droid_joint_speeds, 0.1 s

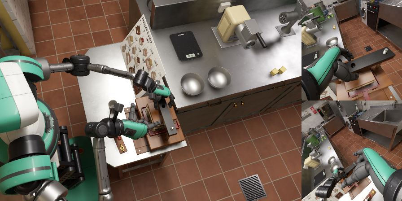R joints 88 54 -53 131 -122 96 -41, 451 -114 535, 55 62 -56, 65 -74 -18, 72, tips 15 -12 123, 16 105 124, 6 43 75, -10 40 67, -21 39 60. L joints 55 18 -46 83 38 -71 51, 602 6 259, 0 -38 -93, -100 -1 0, 53, tips 15 -13 125, 23 -81 126, 6 -80 126, -10 -41 66, -21 -39 59. Torso joints 417. Base. Camera 287 -432 1424, 20 37 -90, 95 -30 9

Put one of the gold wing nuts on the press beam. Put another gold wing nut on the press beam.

[0.00, 0.00, 0.00, 0.00, 0.00, 0.00, 0.00, 0.26, 0.000, 0.000, 0.000, 0.000, 0.000, 0.000, 0.000, 0.000, 0.000, 0.000, 0.000, 0.000, 0.000, 0.000, 0.000, 0.09, -0.02, 0.04, 0.02, 0.04, -0.12, -0.01, 0.45, 0.000, 0.000, 0.000, 0.000, 0.000, 0.000, 0.000, 0.000, 0.000, 0.000, 0.000, 0.000, 0.000, 0.000, 0.000, 0.000, 0.000, 0.000, 0.00]
